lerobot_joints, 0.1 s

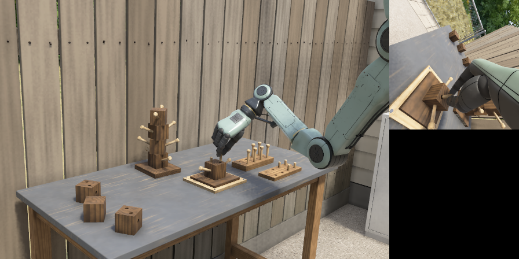R joints 4 25 93 46 -100 -96, 657 109 117, 40 12 -91, -17 98 6, 0, tips 20 43 149, 22 67 150, 8 53 78, -14 51 70. Torso joints 691. Camera -493 1048 569, 79 -56 -24, -57 -82 4
{"j1.pos": 4.1, "j2.pos": 24.7, "j3.pos": 93.0, "j4.pos": 45.7, "j5.pos": -99.9, "j6.pos": -96.3, "grip.pos": 0, "thumb_x.pos": 19.7, "thumb_y.pos": 42.9, "thumb_z.pos": 148.8, "index_x.pos": 21.7, "index_y.pos": 67.3, "index_z.pos": 150.0, "middle_x.pos": 8.4, "middle_y.pos": 53.0, "middle_z.pos": 78.5, "ring_x.pos": -13.5, "ring_y.pos": 51.3, "ring_z.pos": 69.5, "t1.pos": 691.3}

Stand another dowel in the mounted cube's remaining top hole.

{"j1.pos": 3.9, "j2.pos": 24.6, "j3.pos": 92.7, "j4.pos": 45.6, "j5.pos": -99.5, "j6.pos": -96.4, "grip.pos": 0, "thumb_x.pos": 20.7, "thumb_y.pos": 48.9, "thumb_z.pos": 147.3, "index_x.pos": 22.2, "index_y.pos": 61.8, "index_z.pos": 148.2, "middle_x.pos": 8.4, "middle_y.pos": 52.9, "middle_z.pos": 78.5, "ring_x.pos": -13.5, "ring_y.pos": 51.3, "ring_z.pos": 69.6, "t1.pos": 691.3}
